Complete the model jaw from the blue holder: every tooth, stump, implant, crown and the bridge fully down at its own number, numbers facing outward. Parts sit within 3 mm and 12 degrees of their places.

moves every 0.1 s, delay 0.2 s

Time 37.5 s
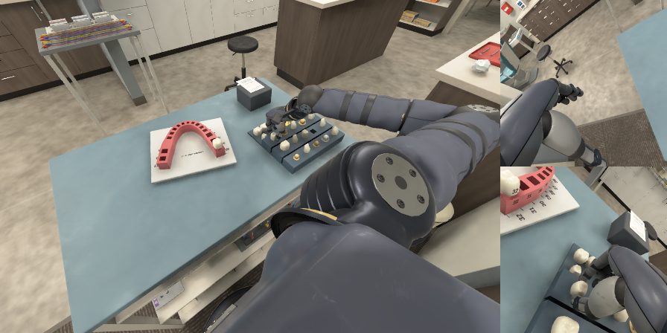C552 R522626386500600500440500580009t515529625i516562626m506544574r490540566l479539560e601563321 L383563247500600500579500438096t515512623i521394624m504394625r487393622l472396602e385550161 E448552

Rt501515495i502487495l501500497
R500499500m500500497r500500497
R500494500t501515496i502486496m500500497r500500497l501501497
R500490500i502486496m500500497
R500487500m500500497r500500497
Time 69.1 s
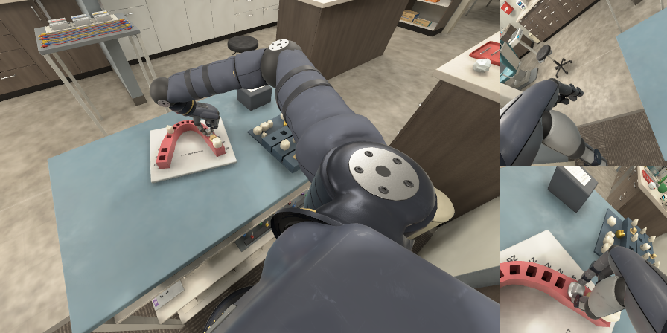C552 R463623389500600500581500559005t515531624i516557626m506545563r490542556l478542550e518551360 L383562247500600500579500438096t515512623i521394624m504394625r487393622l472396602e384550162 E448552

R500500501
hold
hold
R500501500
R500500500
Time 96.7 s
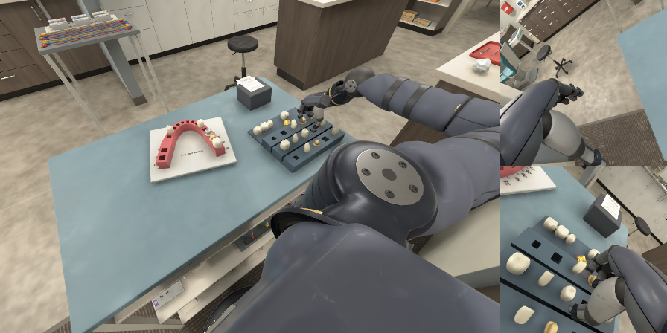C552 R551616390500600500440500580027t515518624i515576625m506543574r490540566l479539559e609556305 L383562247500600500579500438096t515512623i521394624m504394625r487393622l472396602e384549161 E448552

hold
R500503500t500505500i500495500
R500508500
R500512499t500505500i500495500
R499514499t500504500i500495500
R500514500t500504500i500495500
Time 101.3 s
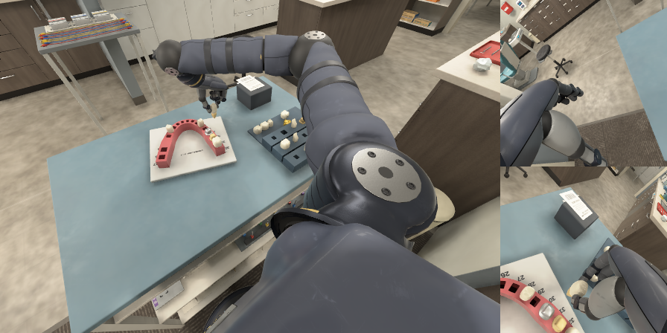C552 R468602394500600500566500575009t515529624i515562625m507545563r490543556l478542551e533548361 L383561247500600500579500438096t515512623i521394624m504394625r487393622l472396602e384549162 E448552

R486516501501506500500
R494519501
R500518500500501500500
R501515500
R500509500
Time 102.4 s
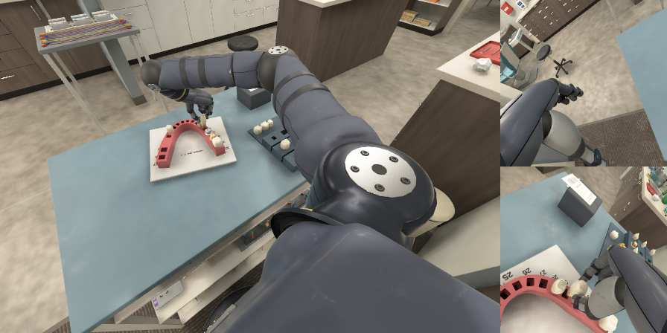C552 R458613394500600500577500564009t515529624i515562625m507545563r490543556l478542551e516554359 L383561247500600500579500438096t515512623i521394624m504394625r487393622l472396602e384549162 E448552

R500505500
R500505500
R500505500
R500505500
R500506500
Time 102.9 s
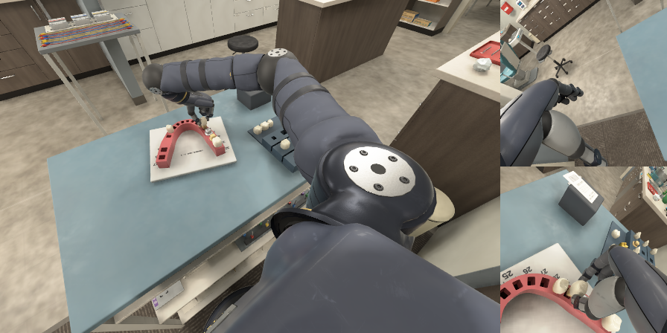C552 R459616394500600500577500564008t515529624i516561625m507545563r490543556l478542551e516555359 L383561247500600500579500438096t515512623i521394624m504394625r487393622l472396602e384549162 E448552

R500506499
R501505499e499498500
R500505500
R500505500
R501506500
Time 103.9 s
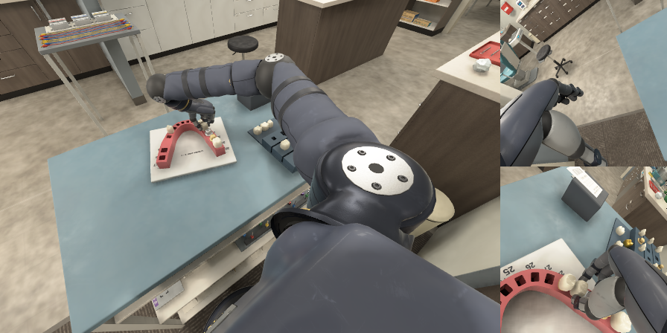C552 R459622394500600500577500564008t515529624i516561625m507545563r490543556l478542551e515558359 L383562247500600500579500438096t515512623i521394624m504394625r487393622l472396602e384549162 E448552

Rt502513496i502488496
Rt501505499i501496499
Rt500499500i500501500
Rt500498500i500502500
Rt500497500i500503500
Rt500496500i500504500
Rt500489500i499511500m500499505r500498504l500498504
Rt500492500m500500506r500499504l500499503
Rt500495500m500500506r500498507l501498506
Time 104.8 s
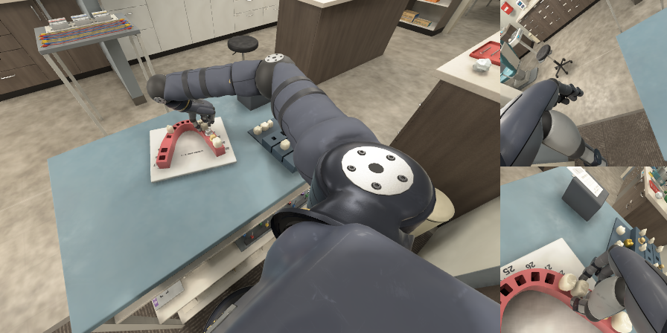C552 R459623394500600500577500564014t515526624i516565625m507545563r490543556l478542551e515558359 L383562247500600500579500438096t515512623i521394624m504394625r487393622l472396602e384549161 E448552

Rm500500506
Rm500499505r500500504l500500503
R500500500r500500502l500500502
R500499500r500500502l500500502
R500495500m500500501
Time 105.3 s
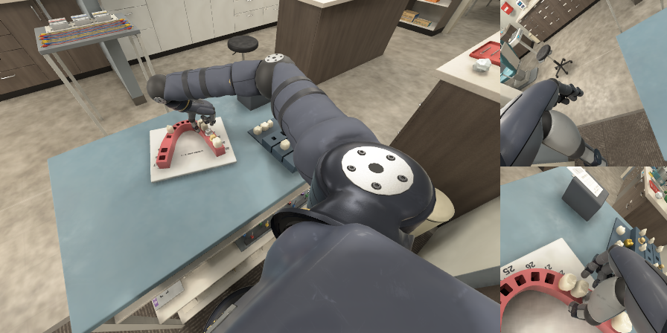C552 R459623394500600500577500564026t515518624i515575626m507544572r490541563l478540557e515558359 L383562247500600500579500438096t515512623i521394624m504394625r487393622l472396602e384549161 E448552

R500490500r500500502
R501486500500499500500
R502483500500498500500
R507481501500495500500
R513480503500492500500
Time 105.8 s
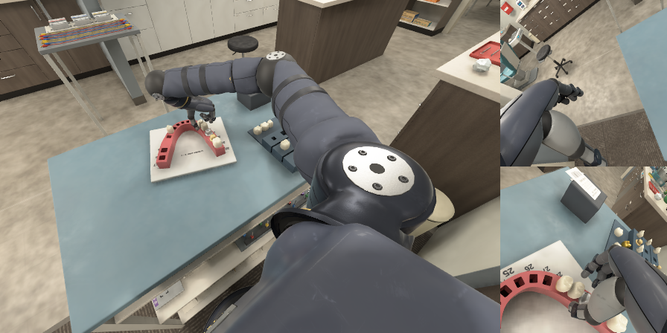C552 R459619394500600500576500565026t515518624i515575626m507543574r490541566l478540559e516556359 L383562247500600500579500438096t515512623i521394624m504394625r487393622l472396602e384549161 E448552

R524483505500488500500
R534488507500485500500
R540493509499484500500
R543497509499483500500
R544499509500482500500
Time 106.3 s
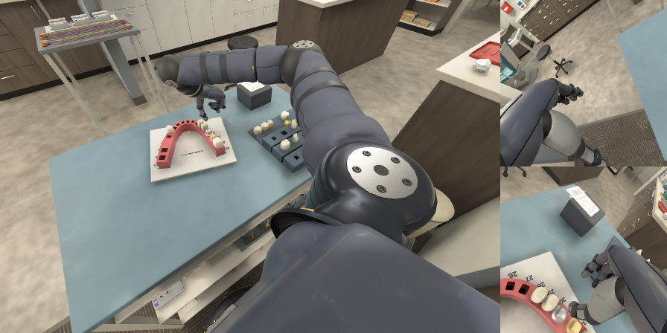C552 R469610397500600500563500578026t515518624i515575626m507543574r490541566l478540559e532552361 L383562247500600500579500438096t515512623i521394624m504394625r487393622l472396602e385549161 E448552

R544500509500482500500
R545500509500483500500
R545500509500483500500
R544500509500483501500
R544500510500482501500
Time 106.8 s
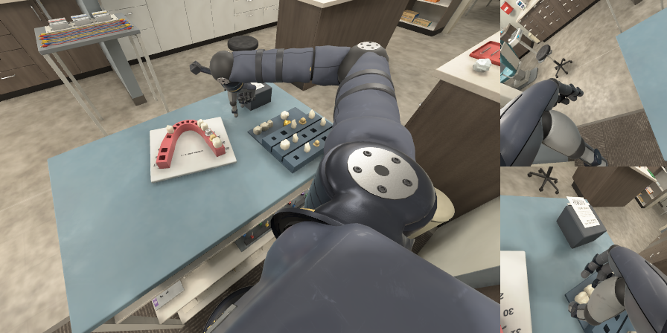C552 R493609402501600500533500594026t515518624i515575626m507543574r490541566l478540559e562551355 L383562247500600500579500438096t515512623i521394624m504394625r487393622l472396602e384549161 E448552

R544499510500482500500
R544499509500483500500
R544500509500483500500e533502470 Le499500500
R544500509500482500500e528504470
R544500509500482500500
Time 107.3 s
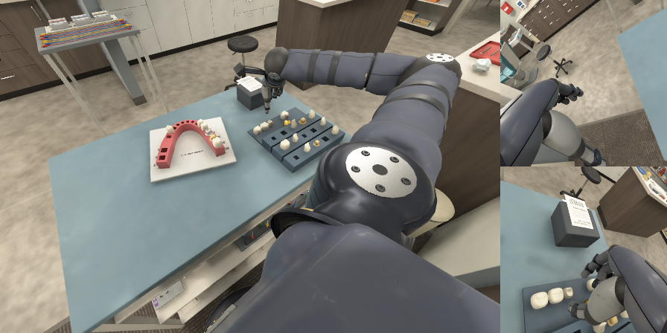C552 R518609407500600500500500600026t515518624i515575626m507543574r490541566l478540559e586550340 L383562247500600500579500438096t515512623i521394624m504394625r487393622l472396602e384549161 E448552

R544500509500482500500
R545500509500482500500
R544500509500483500500
R541503509501483500500e507507489
R537507508501484500500
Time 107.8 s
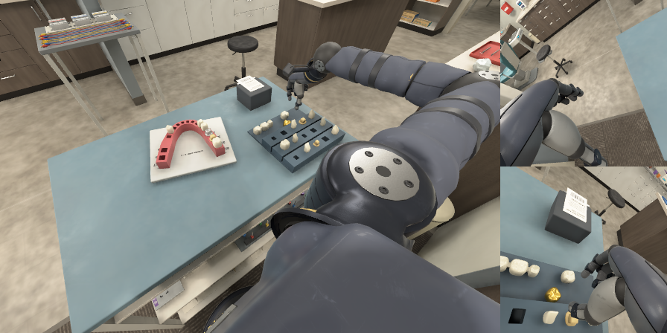C552 R542609412500600499466501594026t515518624i515575626m507543574r490541566l478540559e599551326 L383562247500600500579500438096t515512623i521394624m504394625r487393622l472396602e384549161 E448552

R529511506500487500500
R521514504500490500500
R511514503500493500500
R504512501500496499500
R501507500500498499500
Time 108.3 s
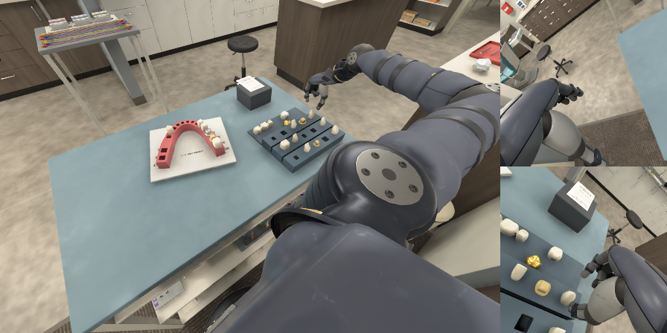C552 R561614416500600500443500582026t515518624i515575626m507543574r490541566l478540559e601555323 L383562247500600500579500438096t515512623i521394624m504394625r487393622l472396602e384549161 E448552

hold
hold
hold
hold
R500505499t500505500i500495500
R500510498
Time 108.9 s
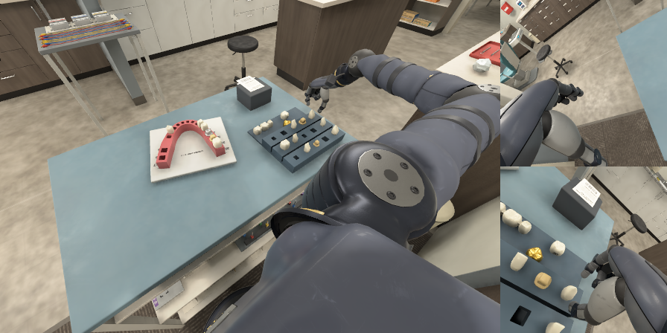C552 R562617417500600500440500580026t515518624i515575626m507543574r490541566l478540559e600555324 L383562247500600500579500438096t515512623i521394624m504394625r487393622l472396602e384549161 E448552

R500513499t500505500i500495500
R500515499t500505500i500494500
R500514500t500504500
R500511500t500504500i500494500
R501506500t500505500i500494500
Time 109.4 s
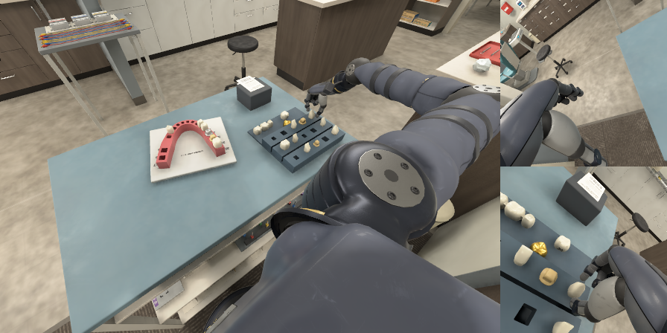C552 R562623416500600500439501580016t515524625i515568626m507543574r490541566l478540559e600556325 L383562247500600500579500438096t515512623i521394624m504394625r487393622l472396602e384549161 E448552

Rt500505500i500494500
Rt500505500i501494500
R500500499t500502499i501496499
Rt500506498i501492497m500500498r500500498l501500499
Rt501511497i502489496m500500497r500500497l501500497
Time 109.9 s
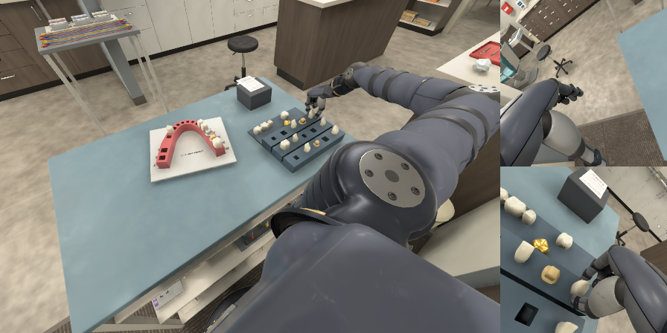C552 R562625416500600500440500580009t515529625i515562626m507543574r490541566l478540559e599556325 L383562247500600500579500438096t515512623i521394624m504394625r487393622l472396602e384549161 E448552

Rt501513496
Ri501489497m500500497r500500497
R500499500t501512497i501490497m500500497r500500497l500500498
R500494500t501510498m500500497l500500498
R500489500m500500497r500500497l500501498
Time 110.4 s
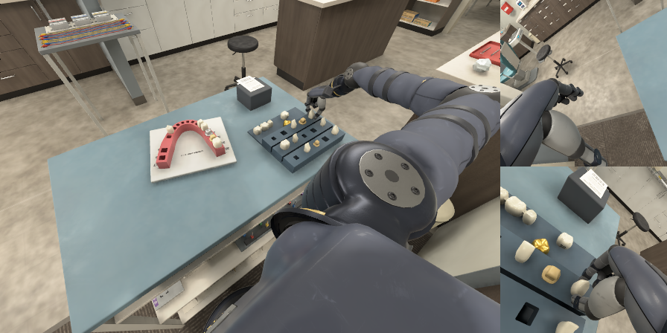C552 R562626416500600500440500580007t515530624i515561626m507543571r490541563l479540556e599556325 L383562247500600500579500438096t515512623i521394624m504394625r487393622l472396602e384549161 E448552

R500486500t501509498m500500497l501501498
R500484500m500500497r500501497l500501498
R499481500500501500500i501491497m500500497l500501498
R497479500500503500500m500500497r500501497l500501498
R493473499500507500500m500501498
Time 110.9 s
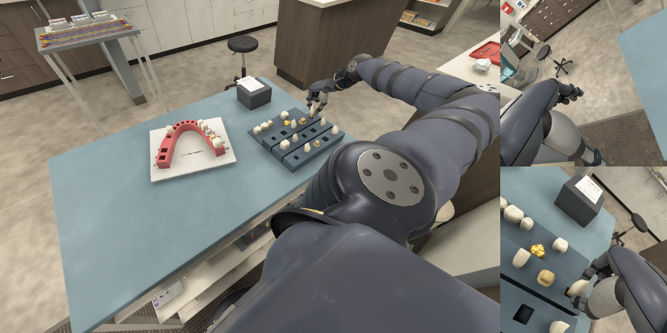C552 R562619416500600500440500580008t515529624i516561626m507544566r490541559l479541553e600555324 L383562247500600500579500438096t515512623i521394624m504394625r487393622l472396602e384549161 E448552

R486469498500510500500m500501498r499501498e503496495
R472471496500513500500
R459477495500515500500
R451488495500515500500
R448496495500515500500
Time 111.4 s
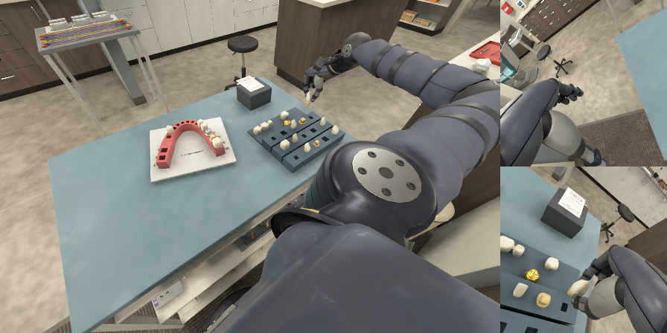C552 R552604415500600500455500589008t515529624i515561625m507545563r490542556l478542551e601552323 L383562247500600500579500438096t515512623i521394624m504394625r487393622l472396602e384549161 E448552

R447499494499516500500
R447500493500516501500
R447500493500516501500
R447500494500516500500
R447500494500516500500
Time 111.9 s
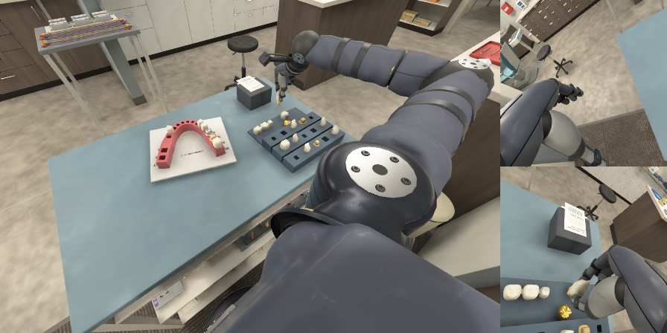C552 R524602411500600500483500599008t515529624i515561625m507545563r490542556l478542551e592549334 L383562247500600500579500438096t515512623i521394624m504394625r487393622l472396602e384549161 E448552

R447500493500516500500
R447500493500516500500
R447500494500516500500e447501528
R448500494500516500500e443499524
R447500493500516500500e440499519
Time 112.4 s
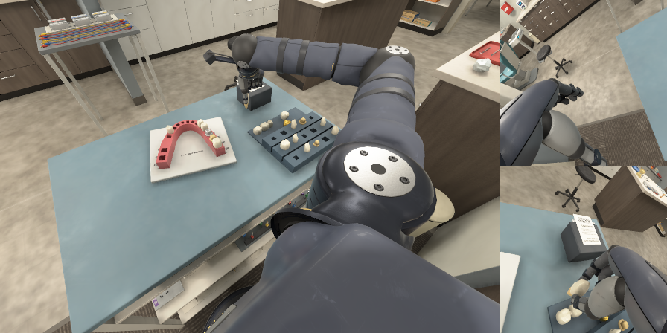C552 R494602408500600500514500599008t515529624i515561625m507545563r490542556l478542551e570551352 L383562247500600500579500438096t515512623i521394624m504394625r487393622l472396602e384549161 E448552

R447500493500515500500
R448500494500515500500
R450502494500515500500
R453505494500514499500
R463510495500512500500
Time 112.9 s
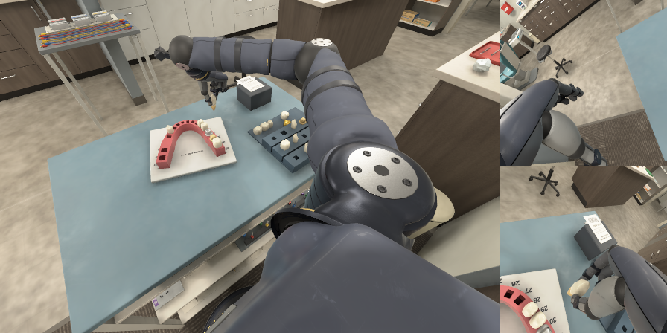C552 R465602404500600500543500590008t515529624i515561625m507545563r490542556l478542551e536551361 L383562247500600500579500438096t515512623i521394624m504394625r487393622l472396602e384549161 E448552

R474515496500508500500
R487519498500504500500
R497521499
R501517500e498505500
R501513500e500502500
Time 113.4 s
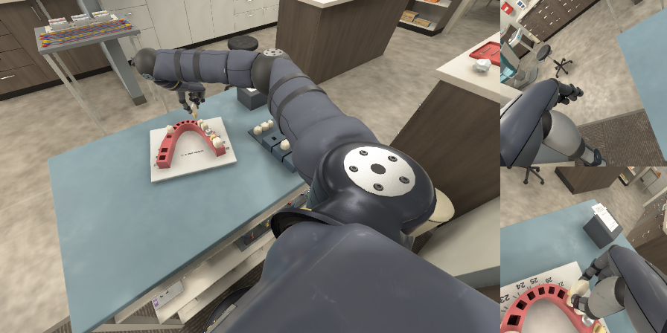C552 R450610402501600499557500582008t515529624i515561625m507545563r490542556l478542551e513555359 L383562247500600500579500438096t515512623i521394624m504394625r487393622l472396602e385549161 E448552

R500507500
hold
hold
R500499500
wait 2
R500500500t500513496i502487496r500501500
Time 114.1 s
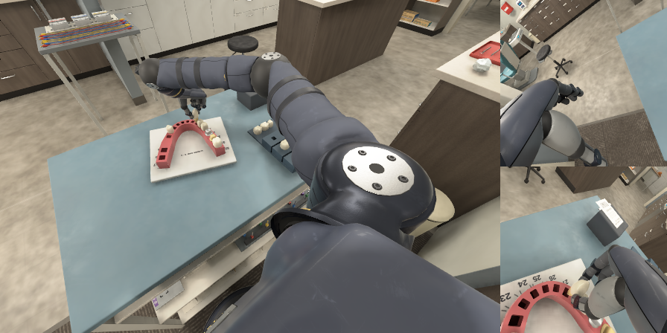C552 R450615402500600500557500582008t515529624i515561625m507545563r490542556l478542551e512557358 L383562247500600500579500438096t515512623i521394624m504394625r487393622l472396602e384549161 E448552

R500501502t500514496i502486496
R500503502t501515496i503485495
R500505501t501514496
R500505500
R500505499
R500505499
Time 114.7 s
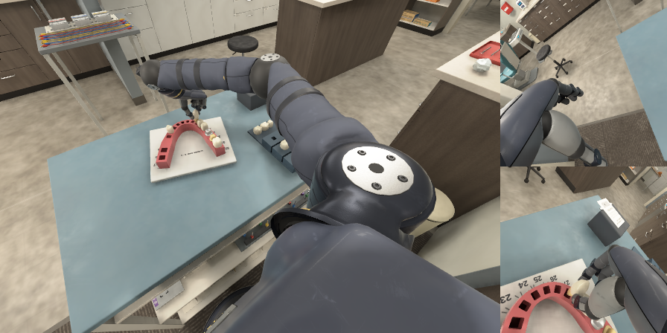C552 R450616403500600499557500582008t515530624i516561626m507545563r490543556l478542551e512557358 L383562247500600500579500438096t515512623i521394624m504394625r487393622l472396602e384549161 E448552

R500505500
R500505500
R500505500
R500505500
R500505500
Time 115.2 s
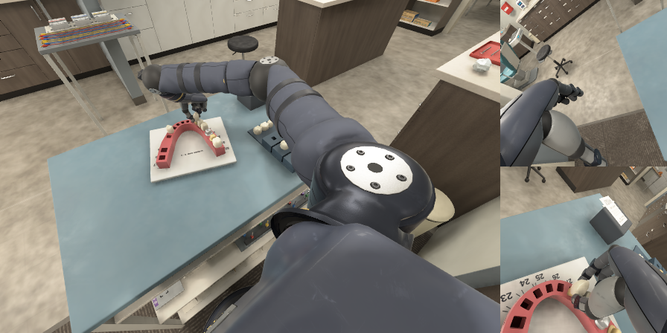C552 R450619403500600499557500582008t515530624i517561626m507545563r490543556l478542551e512559358 L383562247500600500579500438096t515512623i521394624m504394625r487393622l472396602e384549161 E448552

R500504500
R500504500t502514496i501485495
R500505500
R501506500
R501504500
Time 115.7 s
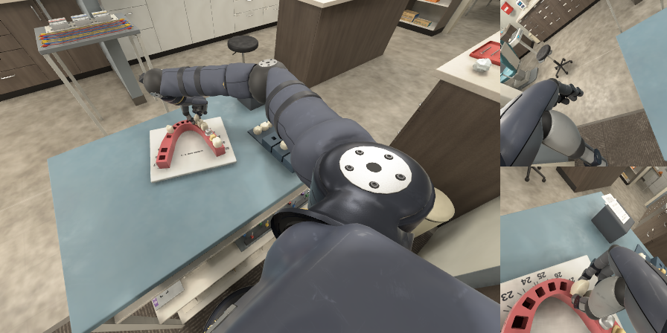C552 R450622403500600499557500582008t515530624i516561626m507545563r490543556l478542551e511560358 L383562247500600500579500438096t515512623i521394624m504394625r487393622l472396602e384549161 E448552

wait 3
Rt501507498i501493498
Rt501500500i500499500
Rt500499500i500502500
Rt500498500i500503500
R500502500t500497500i500504500
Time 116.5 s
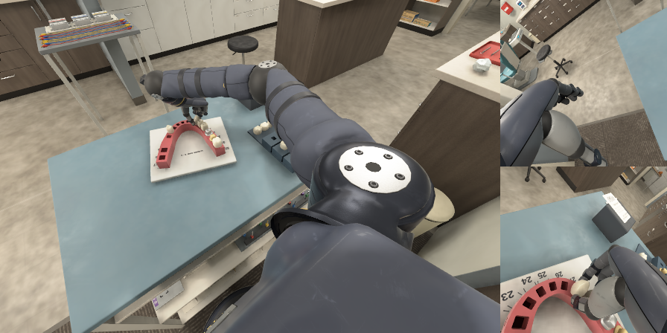C552 R450623403500600500557500582009t516529624i515562626m507545563r490543556l478542551e511561358 L383562247500600500579500438096t515512623i521394624m504394625r487393622l472396602e384549162 E448552

Rt500492500i500509500m500500502r500499502l500499501
Rt500492500i500510500m500497504r500498504l500498504
Rt500495500i500507500m500498508r500499503l500499503
Rm500499507r500499506l501499505
Rm499501506r500499505
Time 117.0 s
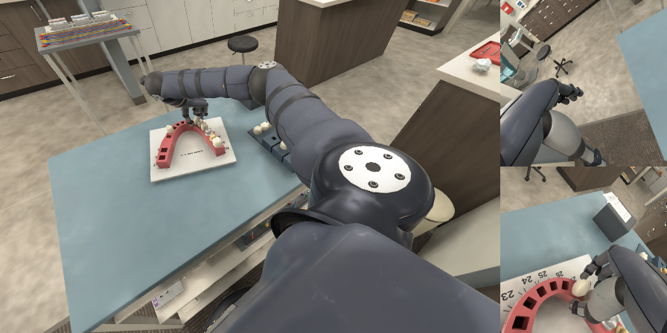C552 R450623403500600500557500582022t515521624i515572626m507543565r490541559l478540554e511561358 L383562247500600500579500438096t515512623i521394624m504394625r487393622l472396602e384549161 E448552

R500497500m499501504r500499505l501499504
R500492500r500500502l500500502
R501488500r500500502l500500502
R501486500r500500501l500500501
R503483499500498500500
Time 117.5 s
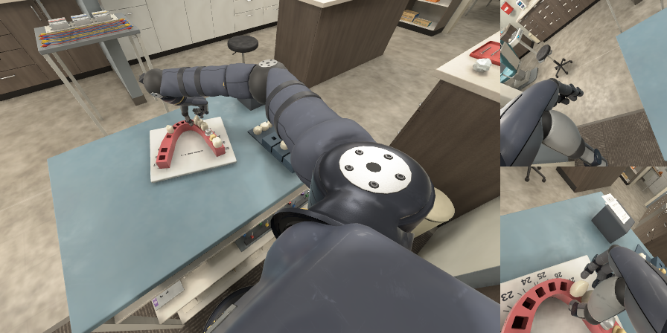C552 R450621403500600500557500582023t515520624i515574626m506543573r490540565l479539559e511560358 L383562247500600500579500438096t515512623i521394624m504394625r487393622l472396602e385549161 E448552

R508479497500494500500
R518479494500491500500e532488506
R530483491500488500500e546489506
R540489488500486500500e554491504
R546495485500485500500m500500501
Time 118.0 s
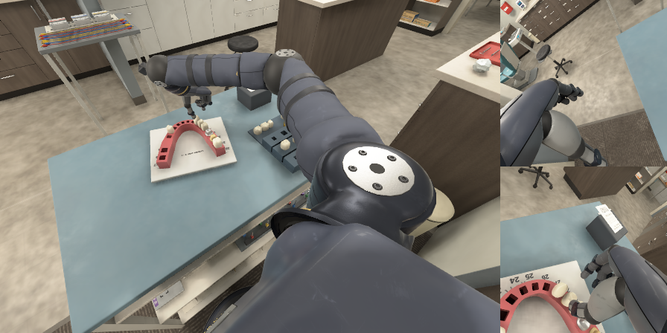C552 R456611401500600500548500588023t515520624i515574626m506543573r490540566l479539559e520556360 L383562247500600500579500438096t515512623i521394624m504394625r487393622l472396602e385549161 E448552

R547498484499484500500
R547500485499483500500
R547500485499484500500
R547500484499484500500
R548500484500484500500
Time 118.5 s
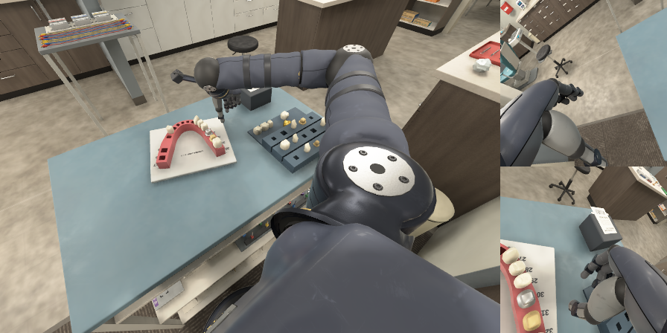C552 R481609393500600500519500598023t515520624i515574626m506543574r490540566l479539559e553553358 L383562247500600500579500438096t515512623i521394624m504394625r487393622l472396602e385549161 E448552

R548500485500484500500
R547500485499484500500
R547499484499484500500e552494454
R548499484500483500500e549497448
R548500485500483500500e544494443
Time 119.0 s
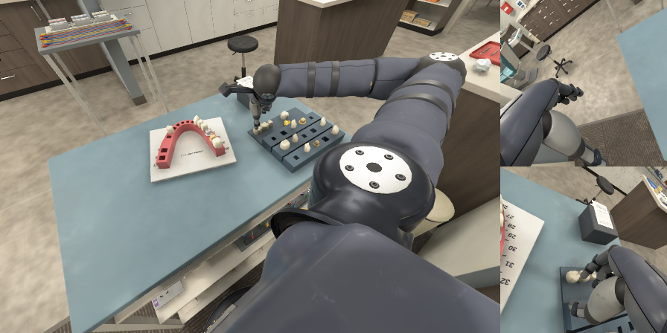C552 R508609384500600500488500599023t515520624i515574626m506543574r490540566l479539559e585549341 L383562247500600500579500438096t515512623i521394624m504394625r487393622l472396602e384549161 E448552

R547500485499484500500e534489445
R548501485499484500500e528488444
R546502485500484500500e520486448
R543505486500485500500e515485453
R536508489500487500500
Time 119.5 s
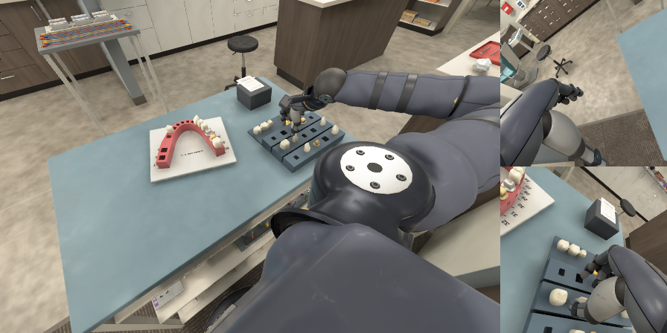C552 R534609376500600500458500591023t515520624i515574626m506543574r490540566l479539559e608545310 L383562247500600500579500438096t515512623i521394624m504394625r487393622l472396602e384549161 E448552

R526513492500490500500
R517515496500493500500
R508514498500495500500
R503510499
hold
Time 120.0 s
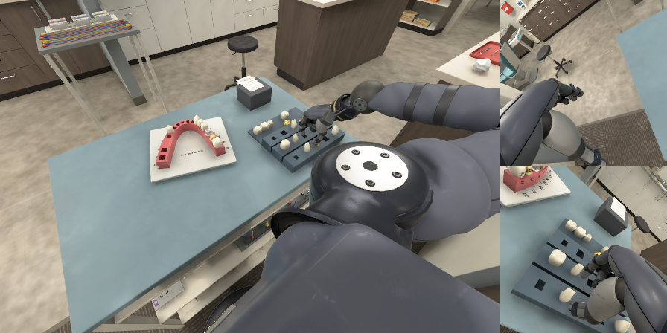C552 R549615371500600500441499581023t515520624i515574626m506543574r490540566l479539559e612539294 L383562247500600500579500438096t515512623i521394624m504394625r487393622l472396602e384549161 E448552

hold
hold
R500505499t500505500i500494500
R500510499
R499513500t500505500i500494500
R499515500t500504500i500494500
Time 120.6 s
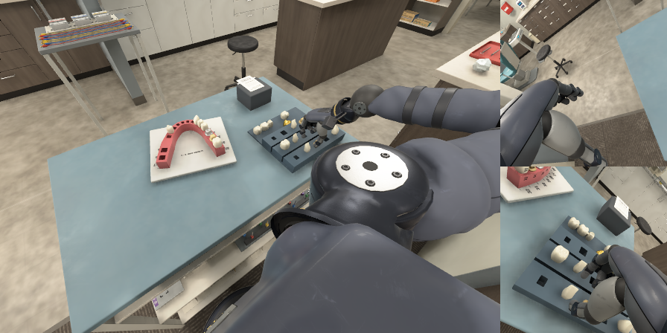C552 R550617371500600500440500580022t515521624i515573626m506543574r490540566l479539559e612540295 L383562247500600500579500438096t515512623i521394624m504394625r487393622l472396602e384549161 E448552

R500514500t500504500i500494500
R500511499t500504500i500493500e499506504
R500506499t499504500i500493500e500505501
Rt499504500i500493500e500502500
Rt499502500i500496500
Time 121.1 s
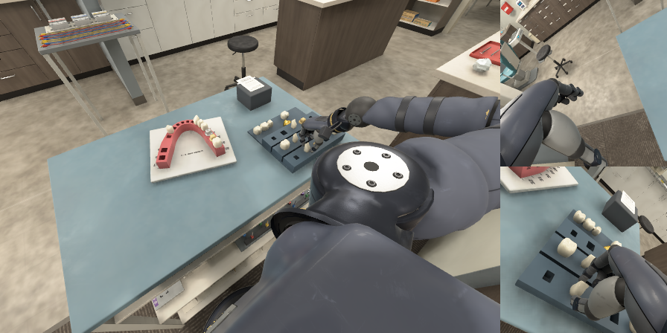C552 R549625370500600500440500580010t516528624i516563626m506543574r490540566l479539559e612542297 L383562247500600500579500438096t515512623i521394624m504394625r487393622l472396602e384549161 E448552

Rt501504499i501494498m500500499
Rt502509497i502490496m500500497r500500497l500500498
Rt502513496i502488495l501500497
Rm500500497r500500497
R500500500t501513496i502488496m500500497r500500497l501501497
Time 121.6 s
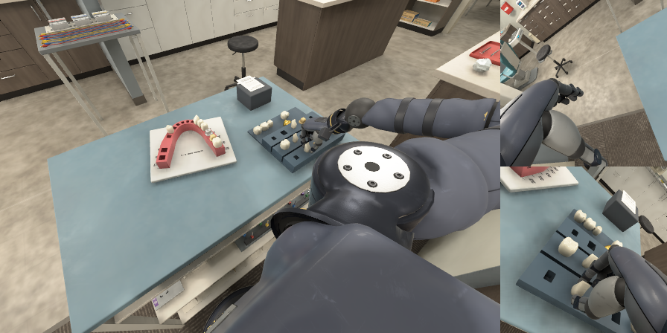C552 R549625370500600500440500580007t515529625i516559626m506543573r490540566l479539559e612542297 L383562247500600500579500438096t515512623i521394624m504394625r487393622l472396602e384549161 E448552

R500499500t501512497m500500497r500500497
R500495500t501511498i502489497m500500497l500500498
R500490500t500510498m500500497r500500497l500500498
R500486500i501490497m500500497l500500498
R500484500m500500497r500501497l500501498
